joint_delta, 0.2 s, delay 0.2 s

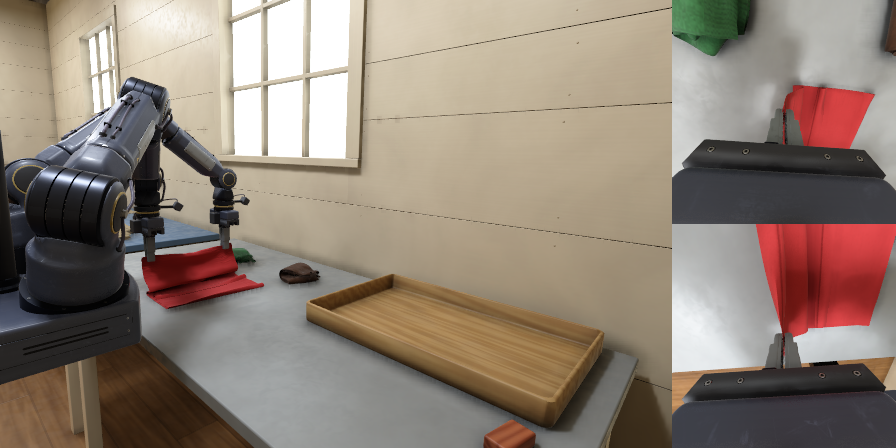R joints -55 71 5 73 -20 54 71, 330 245 904, 0 -1 -100, 0 -100 1, 3. L joints -3 52 -14 75 -11 52 2, 576 248 904, 0 0 -100, 0 -100 0, 3. Torso joints 570. Base. Camera -101 -921 1208, 71 68 -17, 70 -72 3

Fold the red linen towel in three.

R464665505275513557500497 L599544506460500464419503
